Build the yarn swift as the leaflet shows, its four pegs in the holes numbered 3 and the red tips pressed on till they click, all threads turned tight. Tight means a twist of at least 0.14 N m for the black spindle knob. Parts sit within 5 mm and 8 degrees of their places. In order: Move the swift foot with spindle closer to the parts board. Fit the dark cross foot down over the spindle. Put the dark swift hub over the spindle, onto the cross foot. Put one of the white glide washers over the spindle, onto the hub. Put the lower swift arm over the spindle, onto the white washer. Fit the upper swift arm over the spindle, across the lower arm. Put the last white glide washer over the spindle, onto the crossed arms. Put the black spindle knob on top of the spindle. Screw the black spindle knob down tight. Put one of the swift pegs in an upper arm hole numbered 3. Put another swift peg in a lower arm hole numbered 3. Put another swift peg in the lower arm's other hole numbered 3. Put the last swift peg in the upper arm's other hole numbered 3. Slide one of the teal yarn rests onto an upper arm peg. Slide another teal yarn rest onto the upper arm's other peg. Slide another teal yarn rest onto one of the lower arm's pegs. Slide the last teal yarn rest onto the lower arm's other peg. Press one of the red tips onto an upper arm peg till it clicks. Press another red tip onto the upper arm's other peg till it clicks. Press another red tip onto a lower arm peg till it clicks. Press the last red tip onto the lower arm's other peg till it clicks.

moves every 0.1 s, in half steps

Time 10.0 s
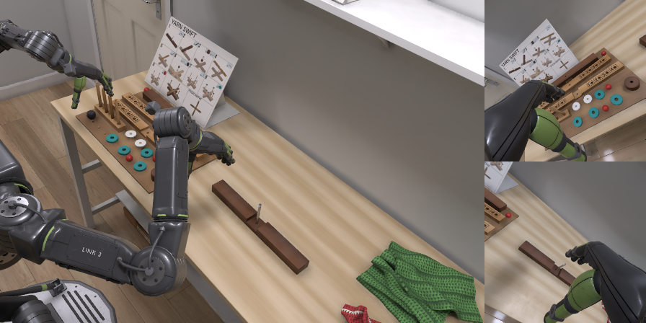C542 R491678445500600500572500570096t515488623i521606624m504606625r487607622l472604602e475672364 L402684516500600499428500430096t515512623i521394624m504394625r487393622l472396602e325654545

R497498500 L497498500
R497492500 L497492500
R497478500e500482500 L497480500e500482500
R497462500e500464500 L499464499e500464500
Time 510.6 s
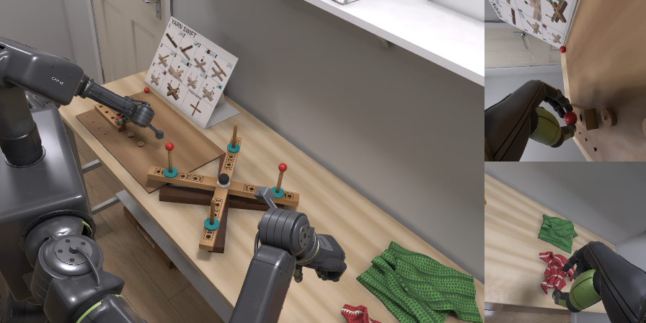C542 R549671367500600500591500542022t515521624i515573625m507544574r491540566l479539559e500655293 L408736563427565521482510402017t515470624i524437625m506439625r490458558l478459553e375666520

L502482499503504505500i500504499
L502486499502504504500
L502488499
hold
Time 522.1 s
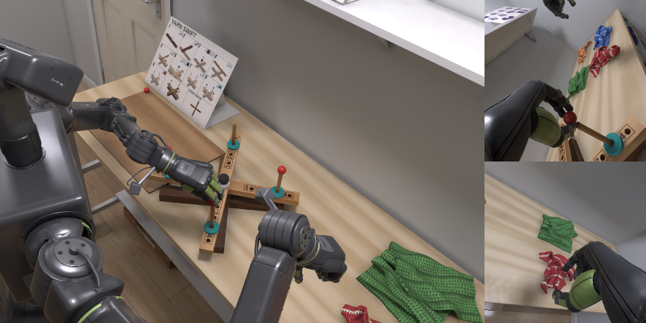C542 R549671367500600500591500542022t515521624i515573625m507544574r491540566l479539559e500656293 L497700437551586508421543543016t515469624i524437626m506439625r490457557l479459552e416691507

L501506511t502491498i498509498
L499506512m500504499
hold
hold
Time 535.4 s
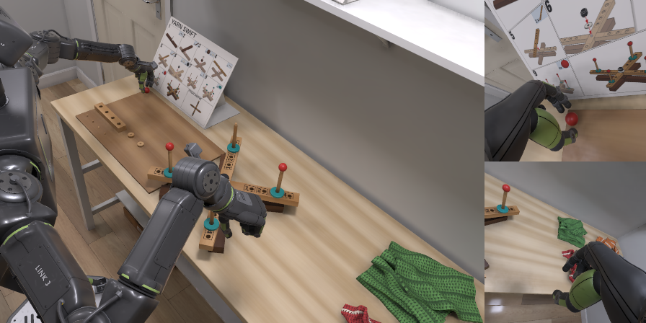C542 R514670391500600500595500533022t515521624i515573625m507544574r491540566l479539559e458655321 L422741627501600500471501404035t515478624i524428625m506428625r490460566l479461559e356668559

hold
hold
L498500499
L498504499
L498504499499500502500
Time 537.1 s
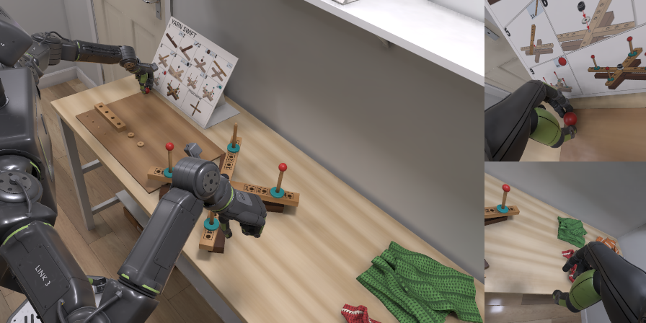C542 R514670391500600500595500533022t515521624i515573625m507544574r491540566l479539559e458655321 L422743627501600500471500404020t515474624i524437626m506439626r490460566l479461559e357669559

Lt501494499i499501499m500501499r500500499
Lt501488497i499502499m500502498r500500497l500500497
hold
Lt501490497i499506498m500505498r500500497l501500497
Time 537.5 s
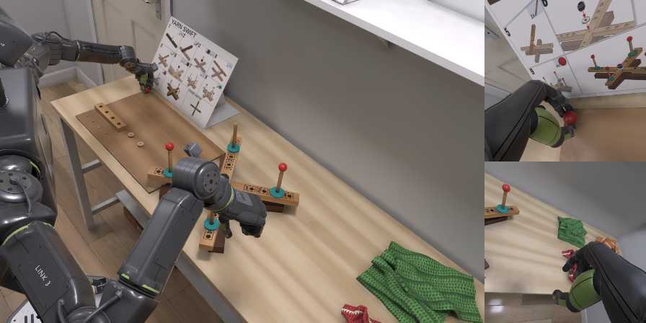C542 R514670391500600500595500533022t515521624i515573625m507544574r491540566l479539559e458655321 L422743627501600500471500404018t515470624i524436626m506438625r490460564l479461557e357669559

Lt501491498r500500497l501499498
Ll501499498
Lr500500497l500500498
Li500505499r500500497l500500498
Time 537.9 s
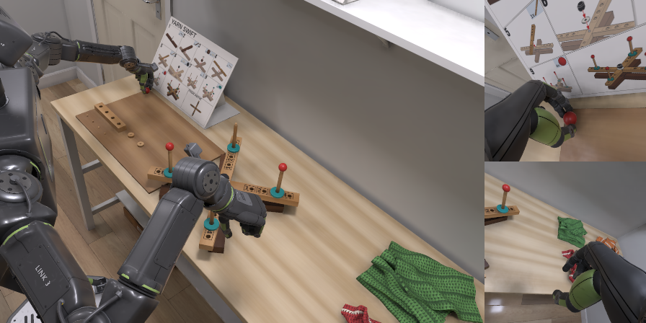C542 R514670391500600500595500533022t515521624i515573625m507544574r491540566l479539559e458655321 L422743627501600500471500404018t515471624i523437625m506439625r490460560l479460554e357669559

L500494497
L500480497r500499497l500499498
L500460497
L507436492
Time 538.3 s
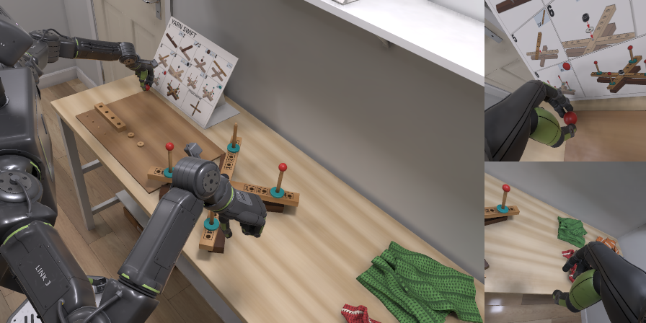C542 R514670391500600500595500533022t515521624i515573625m507544574r491540566l479539559e458655321 L422738626501600500471500404018t515471624i524437625m506439625r490459557l479459552e356667559

L516418482500502500500r500499499l500499499
L529412467500506500500
L541414453500510500500
L547416446500512500500r499499499
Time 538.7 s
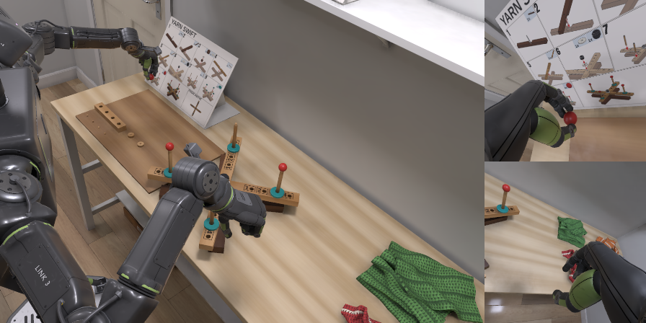C542 R514670391500600500595500533022t515521624i515573625m507544574r491540566l479539559e458655321 L429720619501600500466500406018t515471624i524437625m506439625r490458557l478458551e353661560

L548416444500512500500
L548418444498512499500
L548420444498510499500
L551422441499510502500e530498505
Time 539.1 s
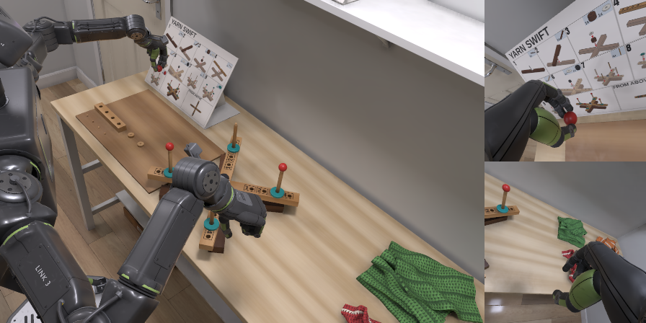C542 R514670391500600500595500533022t515521624i515573625m507544574r491540566l479539559e458655321 L439703607501600500458501409018t515471624i524437625m506439625r490458556l478458551e355660561

L554426438499512502500
L559436435500512500500
L561444429500510500500
L564458426500514500500
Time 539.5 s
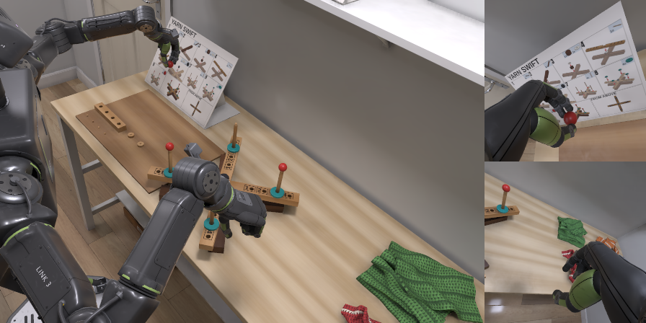C542 R514670391500600500595500533022t515521624i515573625m507544574r491540566l479539559e458656322 L452690592500600500451500413018t515471624i524437625m506439625r490458556l478458551e364661562

L568470421498518499500
L571482418498518499500
L569490420500516500500
L569496420500516500500
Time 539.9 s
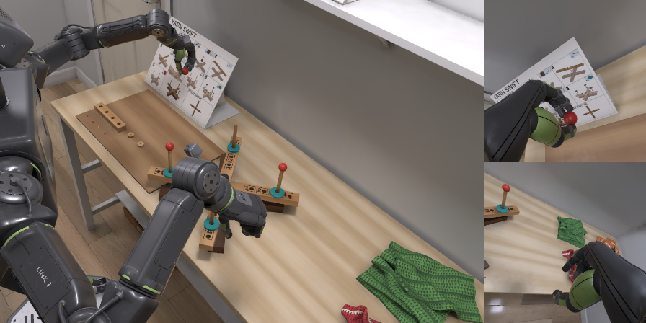C542 R514671390500600500595500533022t515521624i515573625m507544574r491540566l479539559e458656322 L468687575500600500440500420018t515471624i524437625m506439625r490458556l478458551e378664560

L569498420500514500500
L569498417500514500500
L569498417500516500500e572504475
L571498418500516500500e570500471
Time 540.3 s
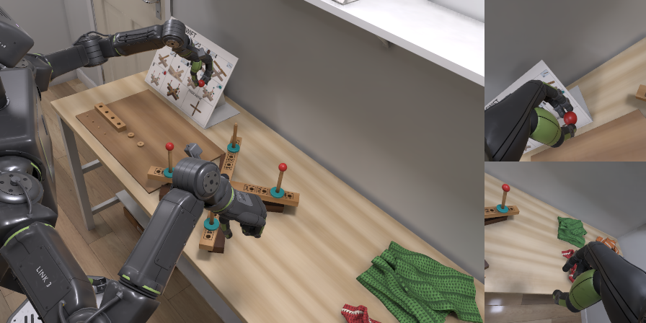C542 R514671390500600500595500533022t515521624i515573625m507544574r491540566l479539559e458656321 L483687558500600500431500428018t515471624i524437625m506439625r490458556l478458551e394666556

L569498420500514500500
L568500419500514500500
L567500420500516497500
L569498420500520497500
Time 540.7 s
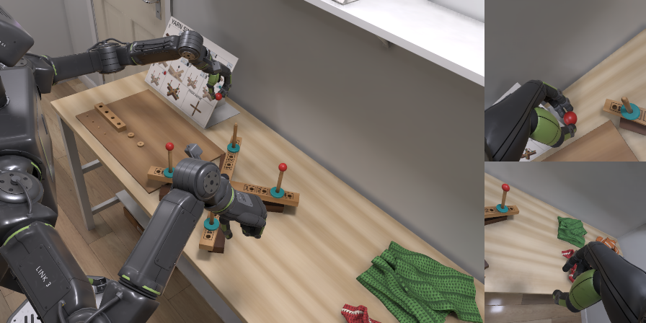C542 R514671390500600500595500533022t515521624i515573625m507544574r491540566l479539559e458655321 L499687540500600500423500436018t515471624i524437625m506439625r490458556l478458551e409666547

L568502421500522500500
L561508426500516500500
L552512437501510498500
L534518458
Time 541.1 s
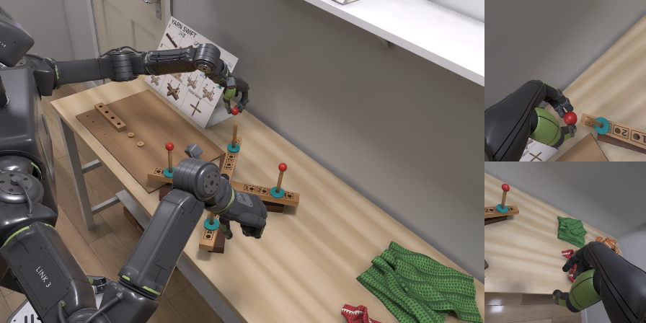C542 R515671390500600500595500533022t515521624i515573625m507544574r491540566l479539559e458655321 L512690526500600501417500445018t515471624i524437625m506439625r490458556l478458551e422666537

L514520481
L502514494498500499500
hold
hold
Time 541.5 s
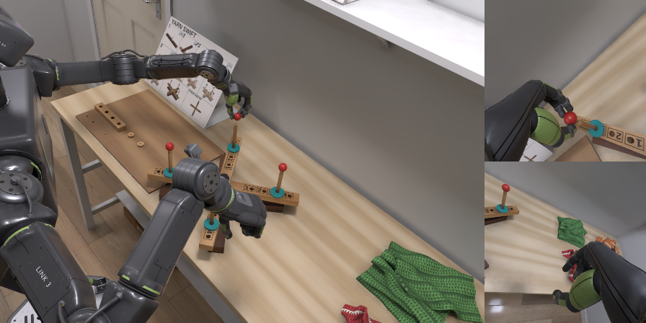C542 R514671390500600500595500533022t515521624i515573625m507544574r491540566l479539559e458655321 L513692524500600500417500445018t515471624i524437625m506439625r490458556l478458551e424667535

hold
hold
hold
L497498503
L496500505
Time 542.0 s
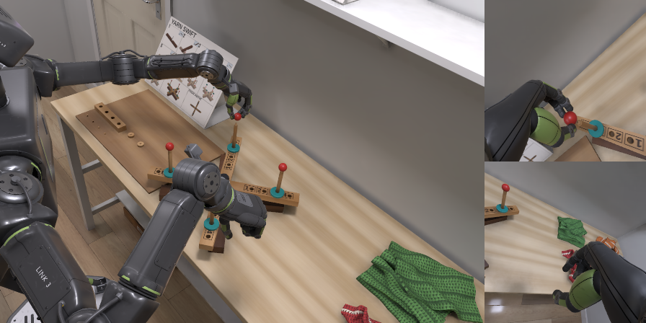C542 R514671390500600500595500533022t515521624i515573625m507544574r491540566l479539559e458655321 L514692524500600500417500445018t515471624i524437625m506439625r490458556l478458551e424667535

hold
L496498502
Le500492503
hold
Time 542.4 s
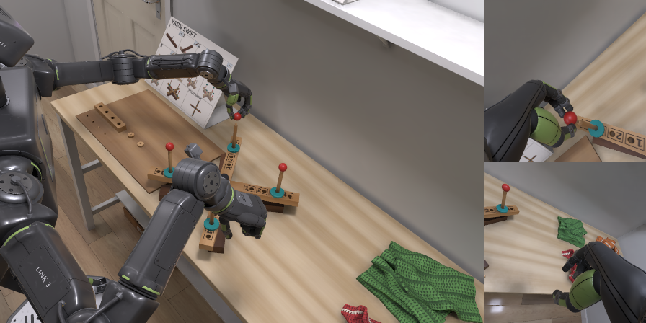C542 R514671390500600500595500533022t515521624i515573625m507544574r491540566l479539559e458655321 L513692524500600500417500445018t515471624i524437625m506439625r490458556l478458551e423667535

L496500502
L493508502
L493514502
L496514502
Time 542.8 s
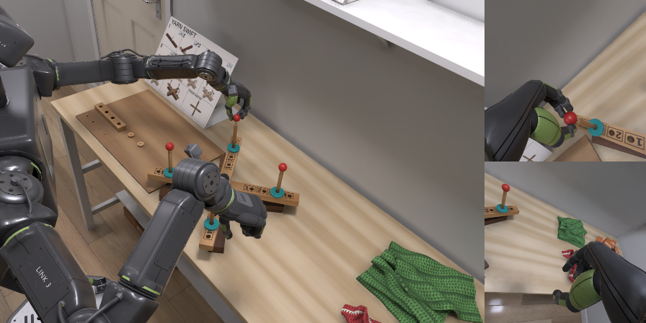C542 R514671390500600500595500533022t515521624i515573625m507544574r491540566l479539559e458655321 L513694524500600500417500445018t515471624i524437625m506439625r490458556l478458551e423668536

L499512502
L499512502t502490497i498506498m500503499r500499499
L496512502
L496512502
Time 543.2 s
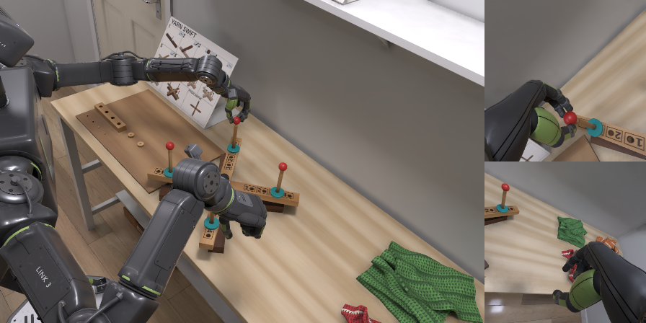C542 R514671390500600500595500533022t515521624i515573625m507544574r491540566l479539559e458655321 L513697524500600500417500445018t516471624i524437625m506439625r490457556l478458551e422669536

L497510503
L497510503
hold
L496504499
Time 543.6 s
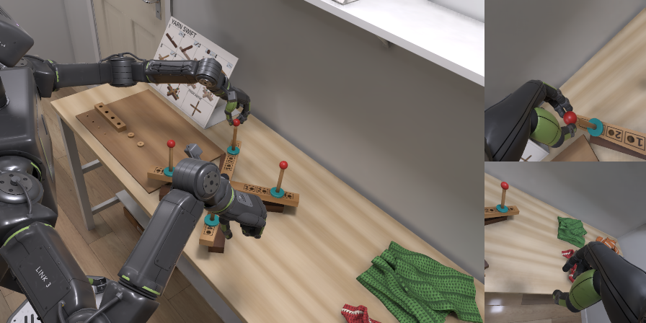C542 R514671390500600500595500533022t515521624i515573625m507544574r491540566l479539559e458655321 L513699525500600500417500445018t516470624i523436625m506439625r490457556l478458551e422670536

L497504495
L497502495
L495502493
L497502492t501491498m500504499
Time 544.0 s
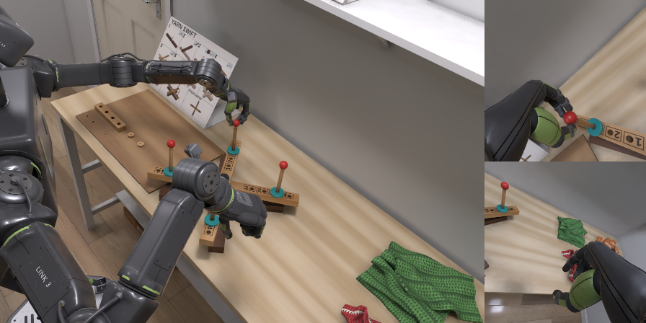C542 R514671390500600500595500533022t515521624i515573625m507544574r491540566l479539559e458655321 L513699524501600500417501445018t516470624i523436625m506439625r490457556l478458551e422670535

L497502497
L497502503
L496504507
L498506509
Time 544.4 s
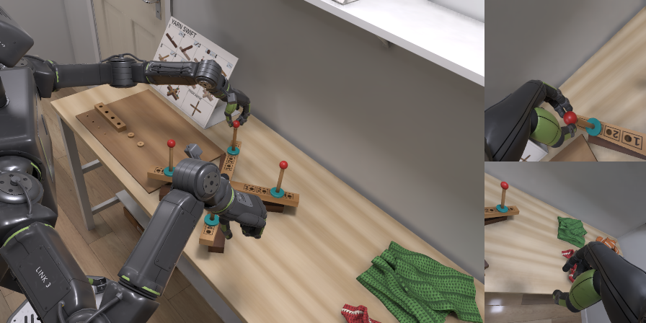C542 R514671390500600500595500533022t515521624i515573625m507544574r491540566l479539559e458655321 L513700524500600500417501445018t516471624i523436625m506439625r490457556l478458551e422671535

L498506506
hold
hold
L496504502t501487497i499507498m500505498r500500501
Lt502477492i499512496m499510495l500501501
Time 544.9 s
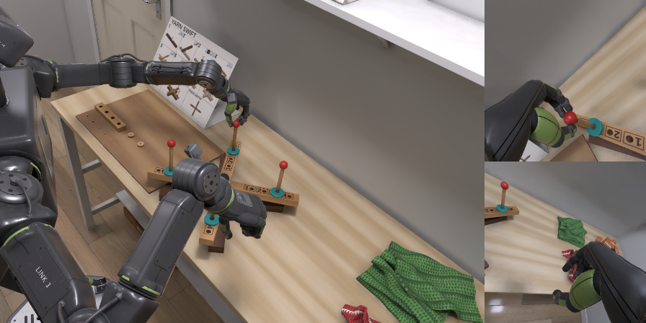C542 R514671390500600500595500533022t515521624i515573625m507544574r491540566l479539559e458655321 L513700524501600500417501445018t516470624i523436625m506439625r490457556l478458551e422671535

L496506502t503468487i498517494m499514493
L497508503m499514493
L497510503i497518494r500500499l501499499
L497514500m500514494
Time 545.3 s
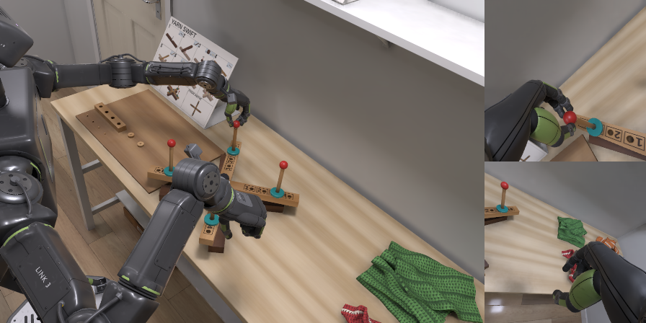C542 R514671390500600500595500533022t515521624i515573625m507544574r491540566l479539559e458655321 L513701525501600500417501445015t515469624i525437625m506440625r490457557l478459552e421671536

L497516500
L496518502
hold
hold
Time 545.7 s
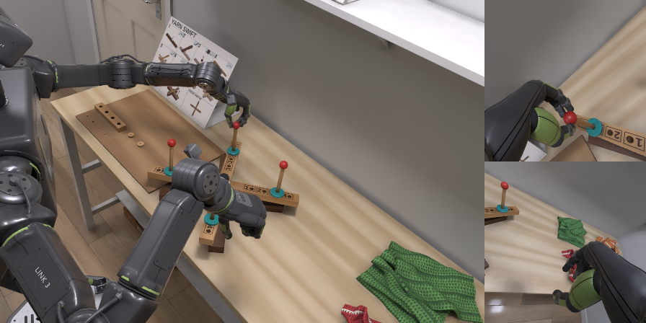C542 R514671390500600500595500533022t515521624i515573625m507544574r491540566l479539559e458655321 L513702525501600500417501445016t514469624i525438625m507439625r490457556l478458551e421672535

hold
Lt506469487i496516494m498515493
L496508499
L496502499
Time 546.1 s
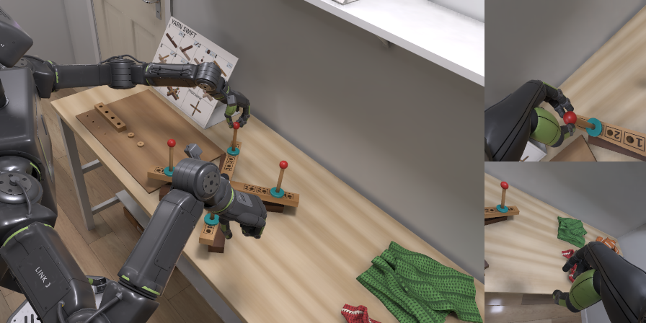C542 R514671390500600500595500533022t515521624i515573625m507544574r491540566l479539559e458655321 L513702525501600500417501445015t514469624i525438625m506440625r490457556l478458551e421672535

L496494499
L496488499
L494484498
L495484496
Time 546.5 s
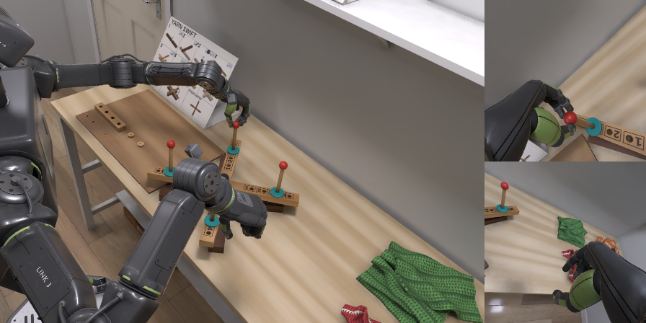C542 R515671390500600500595500533022t515521624i515573625m507544574r491540566l479539559e458655321 L513700524500600500417500445015t515469624i525438625m506440625r490457556l478458551e422671535

L495484496
L495488496
L497490497
L497492500
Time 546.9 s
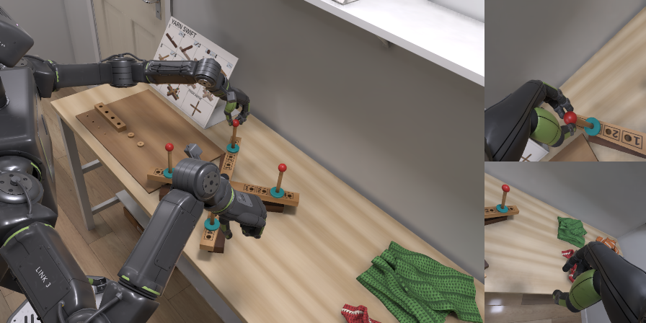C542 R514671390500600500595500533022t515521624i515573625m507544574r491540566l479539559e458655321 L513698523500600500417500445015t515469624i525438625m506441625r490457556l478458551e422670535

hold
hold
L497498500
hold
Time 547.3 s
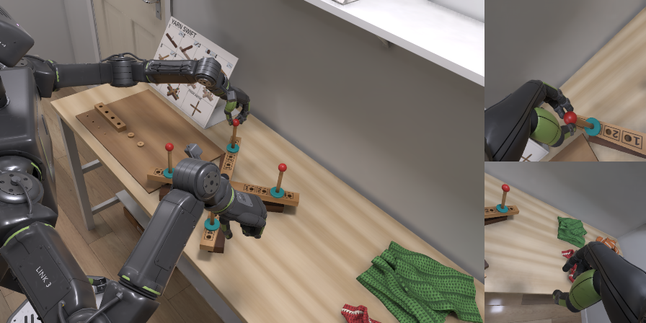C542 R514671390500600500595500533022t515521624i515573625m507544574r491540566l479539559e458655321 L513698523500600500417500445015t515469624i525438625m506441625r490457556l478458551e422670535

Lt505468486i496517493m500513494r500499500
hold
hold
hold
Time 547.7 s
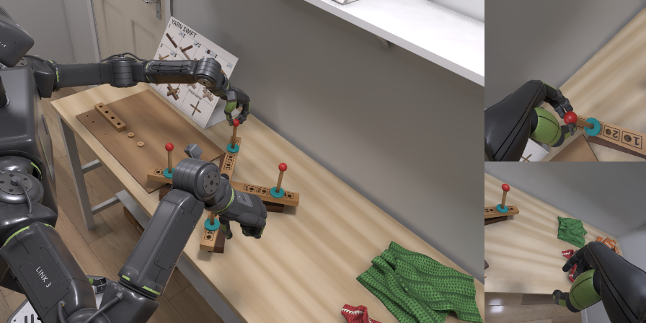C542 R514671390500600500595500533022t515521624i515573625m507544574r491540566l479539559e458655321 L513698523500600500417500445016t516469624i523437625m507441625r490457556l478458551e422670535

hold
hold
hold
L496498502t502471488i498516494m499511495
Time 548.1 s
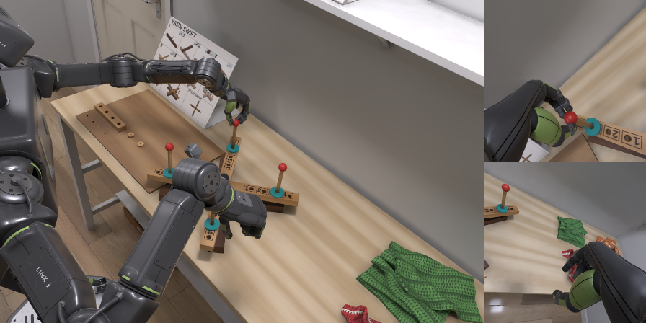C542 R514671390500600500595500533022t515521624i515573625m507544574r491540566l479539559e458655321 L513698523500600500417500445016t517469624i523437625m507441625r490457556l478458551e422670535

L492498503t501479492i498512496m499507497
L489498504t500484495i499510497m499505498
L489498501t500487496i499508497m500503499
L489498501t500490497i499507498m500502499
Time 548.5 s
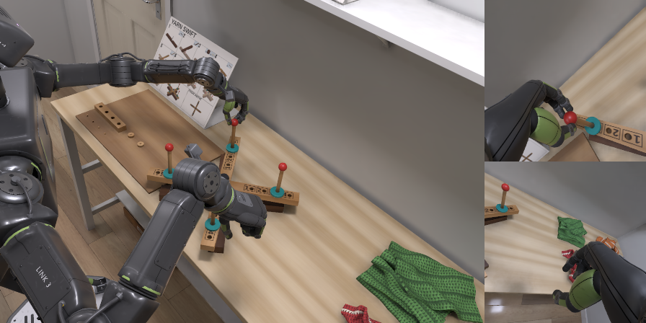C542 R514671390500600500595500533022t515521624i515573625m507544574r491540566l479539559e458655321 L511698523500600500417501445016t516470624i524437625m506440625r490457556l478458551e421670536

L486498501t500492498i499506499m501502500
L485498503t500493499i499505499m500501500
L485498503t500494499i499504499
L487500502t501495499m500502499r500501501l500501501
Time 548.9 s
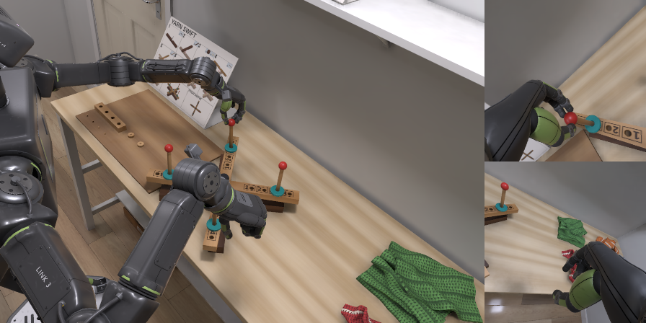C542 R514671390500600500595500533022t515521624i515573625m507544574r491540566l479539559e458655321 L509698523500600500417500445017t515470624i524437626m506439626r490457556l478458551e419671538

L487500502r500501502l500501502
L490498502t501496499
L490498502t500496499i499503499r500501502
L490498502m500501500l501500501
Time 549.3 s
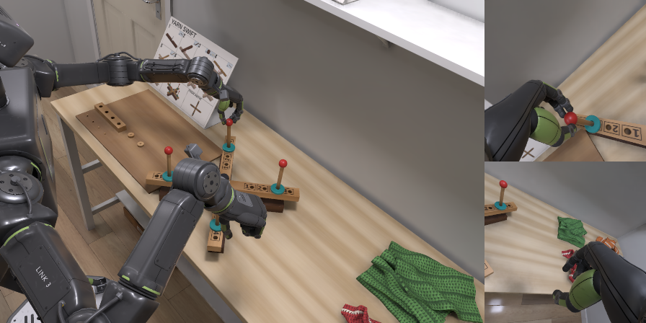C542 R514671390500600500595500533022t515521624i515573625m507544574r491540566l479539559e458655321 L507698524500600500417500445018t515471624i524437625m506439625r490458558l478459553e418672539

L490498502
Lr500500501l501501501
L494500500
L497500500t500496499
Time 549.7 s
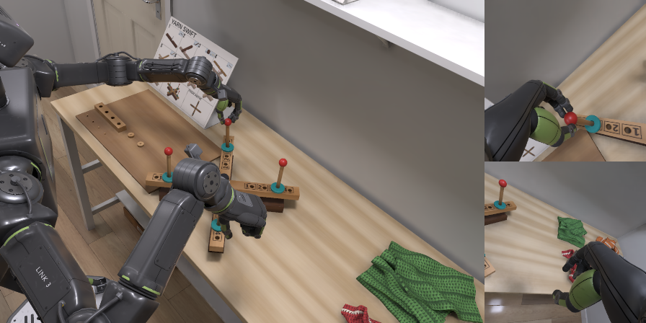C542 R514671390500600500595500533022t515521624i515573625m507544574r491540566l479539559e458655321 L506698524500600500417500445018t515471624i524437625m506439626r490458559l479460554e417672539

L502498501r500500501l500500501
L504498501
L504498501
hold
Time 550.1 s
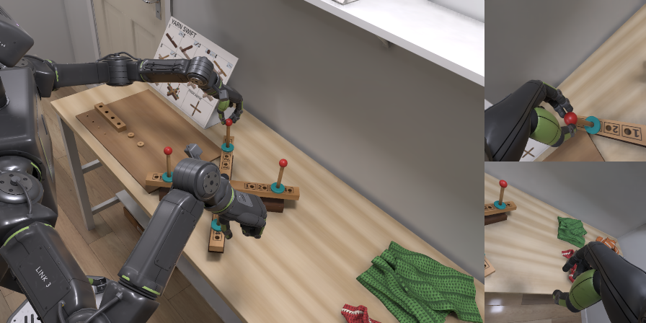C542 R514671390500600500595500533022t515521624i515573625m507544574r491540566l479539559e458655321 L507698524500600500417500445018t515471624i524437625m506439626r490458560l479460555e418672539

hold
L497498500
hold
hold
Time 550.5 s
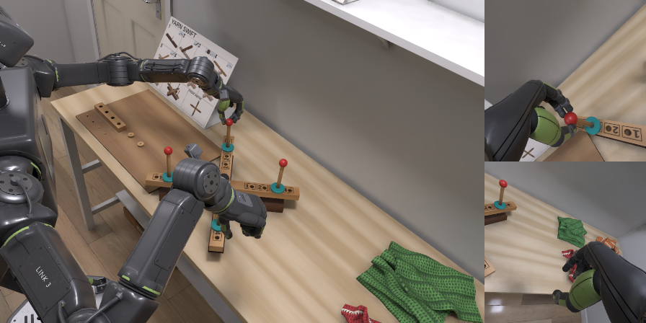C542 R514671390500600500595500533022t515521624i515573625m507544574r491540566l479539559e458655321 L507698524500600500417500445018t515471624i524437625m506439626r490458560l479460555e418672538

hold
hold
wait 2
Lt500497499i500502499
Lt500498500i500501500m500501500
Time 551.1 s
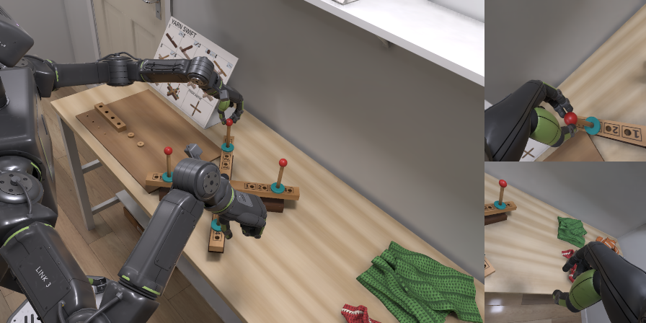C542 R514671390500600500595500533022t515521624i515573625m507544574r491540566l479539559e458655321 L507698524500600500417500445018t515471624i524437625m506439626r490458560l479460555e418672538

Lt500501500i500499500m500499500
Lt500503500i500497500m500497500
Lt500505500i500495500m500495500
Lt500506500i500494500m500491500r500500502l500500502
Lt500503500m500494500r500501503
